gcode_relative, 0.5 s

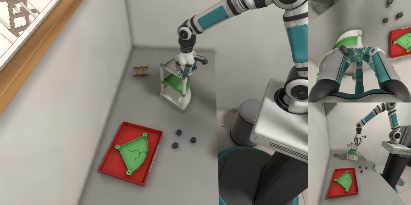R 549 -29 296, 0 0 -100, 87 50 0, 12, tips 0 -14 146, 13 -5 146, 8 12 146, -9 11 146, -13 -4 145. Base. Camera 233 787 1110, 34 -54 -77, -88 -48 -5

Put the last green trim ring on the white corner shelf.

G91 G1 X-0.4 Y0.2 Z-8.9 A0.0 B0.0 C0.0 S0.6
